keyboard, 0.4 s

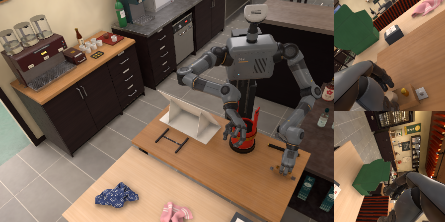R 179 898 736, -45 73 -51, 61 -17 -78, 48, tips 17 14 123, 26 79 124, 6 79 124, -13 41 67. L 511 1311 839, 0 100 -1, 41 1 91, 32, tips 17 -22 124, 26 -69 125, 6 -72 125, -13 -40 66. Base. Camera 1361, -8 68 73, 99 12 0

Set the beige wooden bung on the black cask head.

L> x16 thumb 0 -5 0 index -1 9 0 middle 0 6 0
